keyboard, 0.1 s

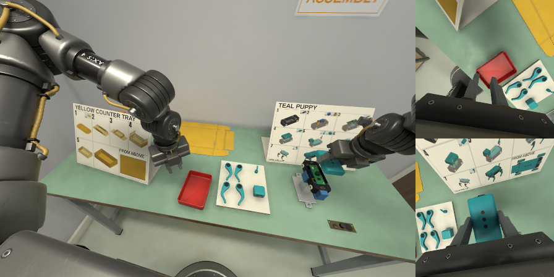R 426 404 317, 6 93 37, 99 0 -15, 55. L -115 424 305, -1 100 6, 90 -2 44, 25. Base. Camera 606, 0 68 73, 100 0 0

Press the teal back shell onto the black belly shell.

R> f11 s1 x10
